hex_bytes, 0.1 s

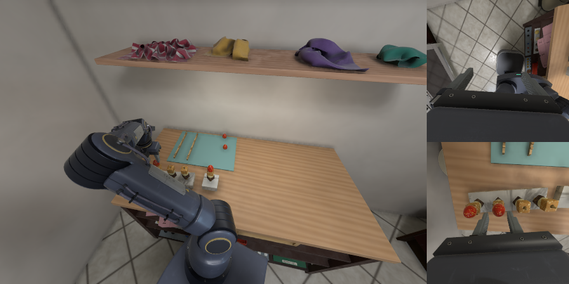R -312 579 477, 0 100 7, 100 1 -5, 41. L -465 292 -131, 0 100 0, 44 0 90, 110. Base. Head -64 43. Camera 1576, 0 69 73, 100 0 0

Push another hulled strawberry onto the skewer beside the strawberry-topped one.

8028017DA7FA7C0801A08800800800800800800000800800800800800
